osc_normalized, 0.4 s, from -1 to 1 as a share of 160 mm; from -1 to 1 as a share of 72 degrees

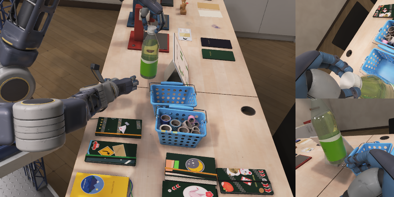R 220 510 166, -79 47 -40, 51 86 0, 81, tips 13 -11 103, 18 90 104, 3 90 105, -11 90 102. L 214 649 327, 0 0 -100, -83 -56 1, 24, tips 13 -24 104, 21 -60 105, 6 -62 105, -8 -36 47. Camera 982 -108 839, -56 56 -61, 67 74 7

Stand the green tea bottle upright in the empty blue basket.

[0.008, -0.008, 0.007, -0.006, -0.004, -0.001, -1.00, 0.000, 0.000, 0.000, 0.000, 0.000, 0.000, 0.000, 0.000, 0.000, 0.000, 0.000, 0.000, 0.542, 0.147, -0.035, 0.005, -0.001, -0.011, 0.77, 0.000, 0.000, 0.000, 0.000, 0.000, 0.000, 0.000, 0.000, 0.000, 0.000, 0.000, 0.000]
